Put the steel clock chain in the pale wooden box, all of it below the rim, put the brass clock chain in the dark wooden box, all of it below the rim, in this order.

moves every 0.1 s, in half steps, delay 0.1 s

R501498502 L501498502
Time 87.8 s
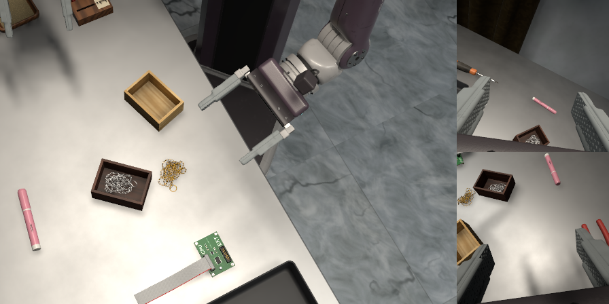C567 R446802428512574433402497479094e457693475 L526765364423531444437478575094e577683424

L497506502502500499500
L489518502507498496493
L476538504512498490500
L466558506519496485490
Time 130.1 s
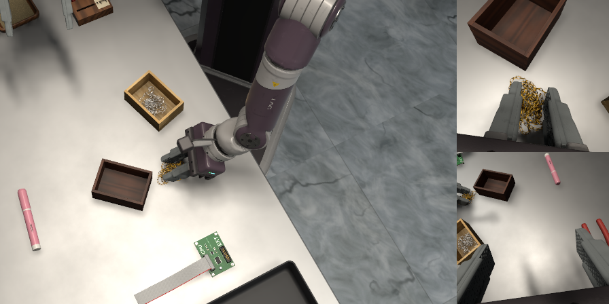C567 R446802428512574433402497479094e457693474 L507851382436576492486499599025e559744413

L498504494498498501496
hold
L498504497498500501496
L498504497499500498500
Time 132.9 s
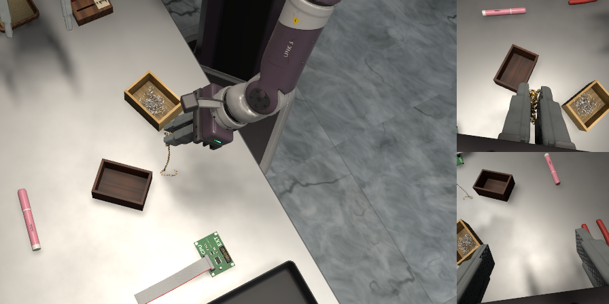C567 R446802428512574433402497479094e457693474 L507805381436577499499500600012e564704419

L501490502
hold
hold
hold
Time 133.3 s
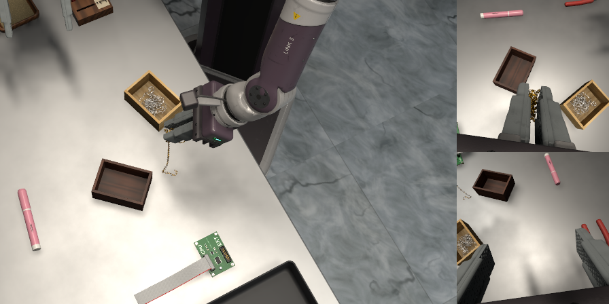C567 R446802427512574434402497479094e457693474 L507804381436577500500500600012e564704419

hold
hold
hold
hold
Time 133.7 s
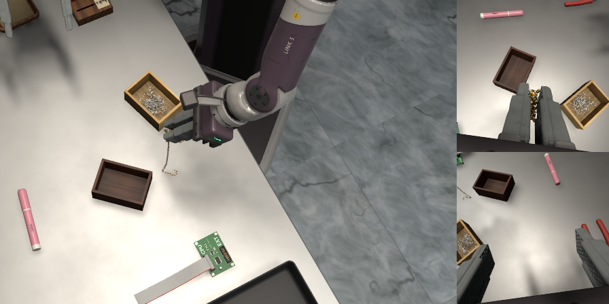C567 R446802428512574433402497479094e457693474 L507804381436577500500500600012e564704419

hold
hold
hold
hold
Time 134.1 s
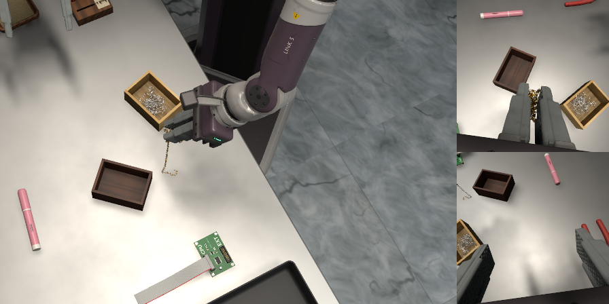C567 R446802428512574433402497479094e457693474 L507804381436577500500500600012e564704419

hold
hold
hold
hold
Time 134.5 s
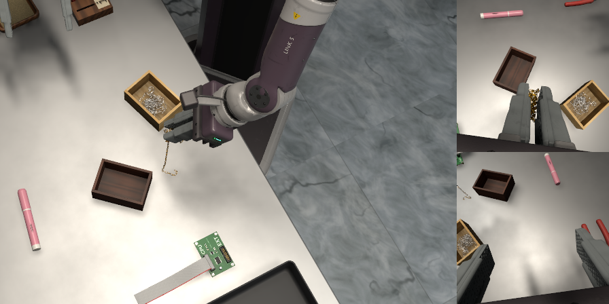C567 R446802428512574434402497479094e457693474 L507804381436577500500500600012e564704419

hold
hold
hold
hold
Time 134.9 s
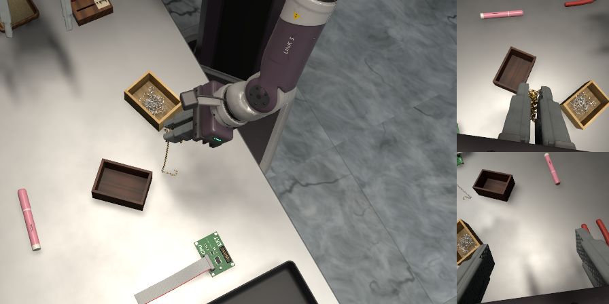C567 R446802428512574433402497479094e457693474 L507804381436577500500500600012e564704419

hold
hold
hold
hold
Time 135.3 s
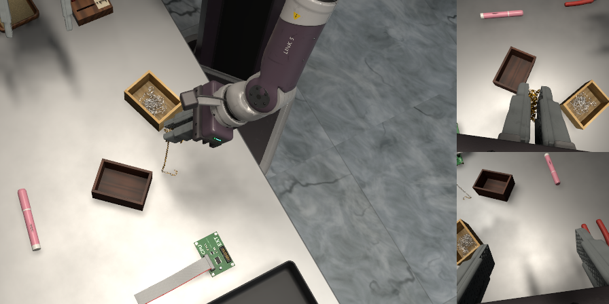C567 R446802428512574433402497479094e457693474 L507804381436577500500500600012e564704419

hold
hold
hold
hold
hold
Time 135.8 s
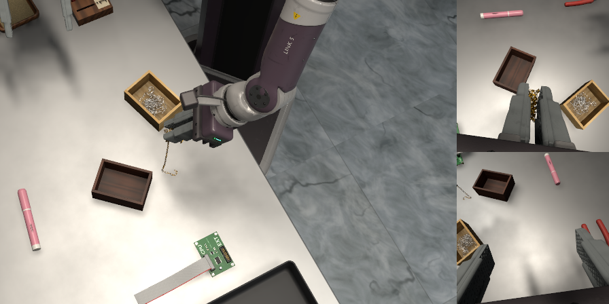C567 R446802428512574433402497479094e457693474 L507804381436577500500500600012e564704419

hold
hold
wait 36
L501486502
L501472502
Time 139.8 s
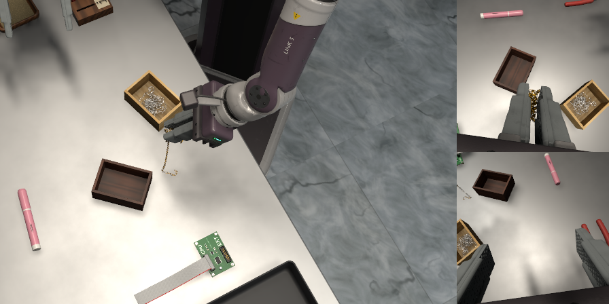C567 R446802428512574433402497479094e457693474 L507804381436577500500500600012e564704419

L502452503
L502434503
L502420503
L502414503
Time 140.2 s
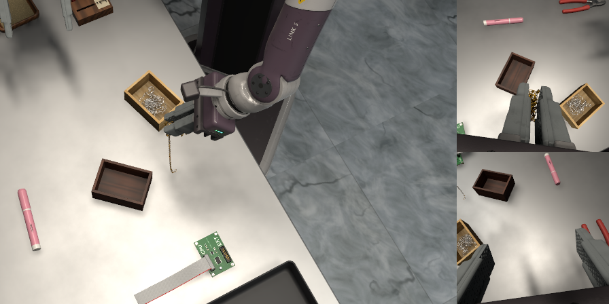C567 R446802427512574433402497479094e457693474 L507794381436577499499500600012e566697423

L498418501
L493426500
L485444495500504500500
L476462492501504497500
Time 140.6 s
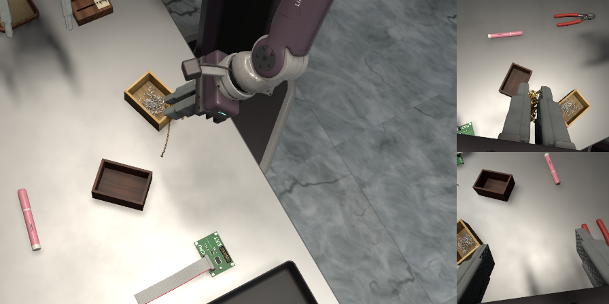C567 R446802428512574433402497479094e457693474 L506777381436577500500500600012e568687428

L465482487499506496500
L457492485499506496500
L451496484499506496500
L450498485499506496500
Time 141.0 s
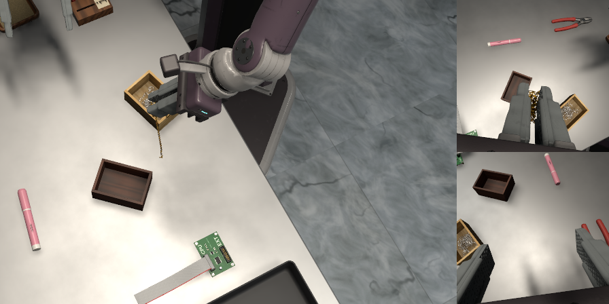C567 R446802428512574433402497479094e457693474 L499773379439579503504500600012e564686426

L452498486498506497500
L458496487498506497500
L465496490498504497500
L473498491498504497500
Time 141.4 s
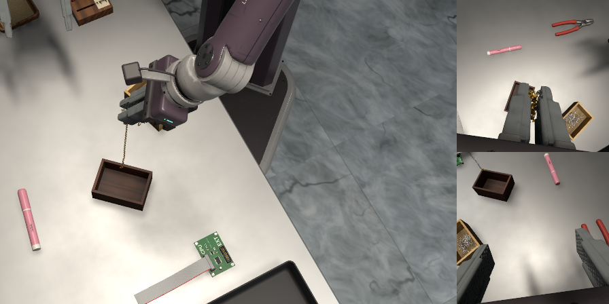C567 R446802428512574433402497479094e457693474 L487773375443582505509500600012e556690420

L482498495
L491498497500502500500
hold
hold
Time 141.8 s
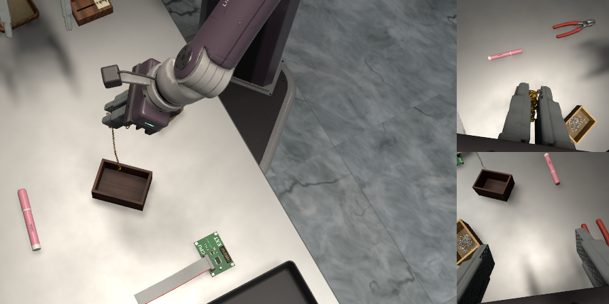C567 R446802428512574433402497479094e457693474 L483773373445583506511500599012e553691419

hold
hold
hold
hold
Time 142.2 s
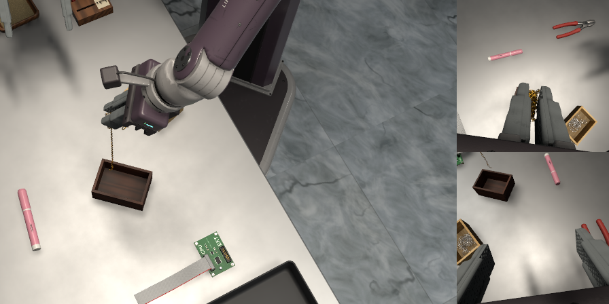C567 R446802428512574433402497479094e457693474 L484773373444583506511500599012e554691419

L504498502
hold
hold
hold
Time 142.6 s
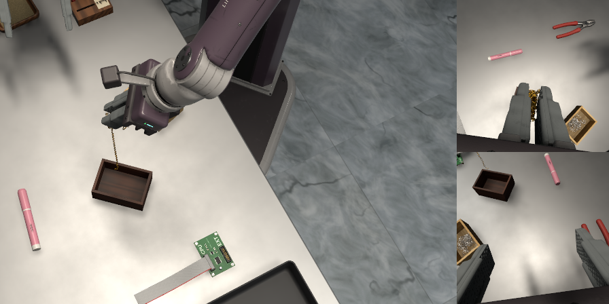C567 R446802428512574433402497479094e457693474 L484773373444583506511500599012e554691419

hold
hold
hold
hold
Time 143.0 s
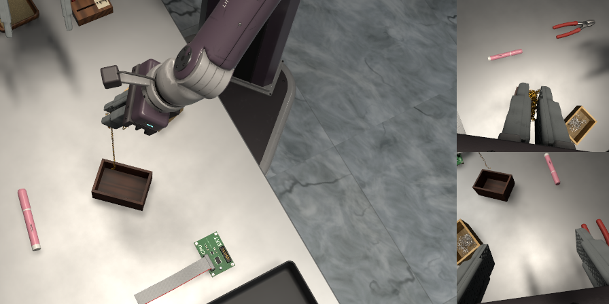C567 R446802428512574433402497479094e457693474 L484773373444583506511500599012e554691419

hold
hold
hold
hold
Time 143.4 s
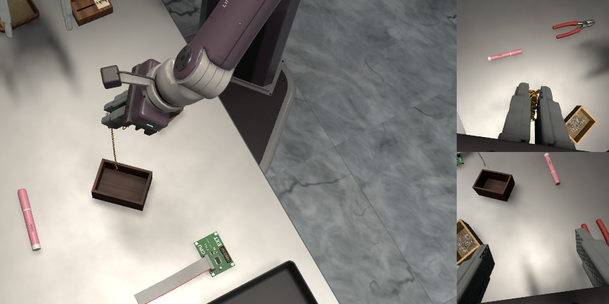C567 R446802428512574433402497479094e457693474 L484773373444583506511500599012e554691419

hold
hold
hold
hold
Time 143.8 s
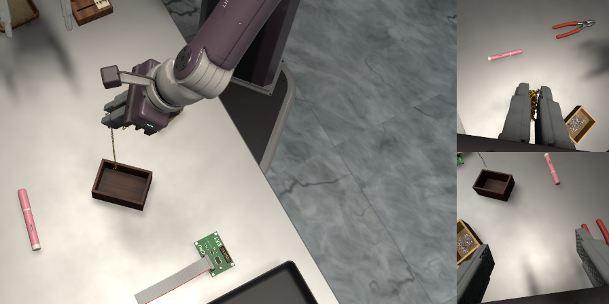C567 R446802428512574433402497479094e457693474 L484773373444583506511500599012e554691419

hold
hold
hold
hold
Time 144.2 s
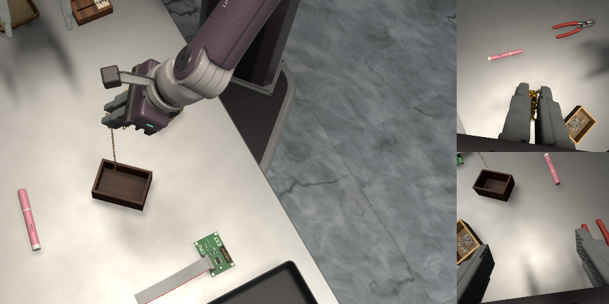C567 R446802428512574433402497479094e457693474 L484773373444583506511500599012e554691419

hold
hold
hold
hold
